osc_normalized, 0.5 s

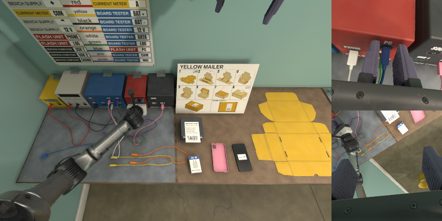R 613 25 643, 0 0 -100, 0 -100 0, 94. L 558 351 111, 77 36 -52, 42 -91 0, 23. Base. Camera 219 28 823, 43 21 -88, 43 -90 0

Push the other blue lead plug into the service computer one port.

[0.000, 0.000, 0.000, 0.000, 0.000, 0.000, -1.00, -0.353, 0.179, 0.142, 0.001, -0.004, 0.295, 0.52, 0.000, 0.000, 0.000]
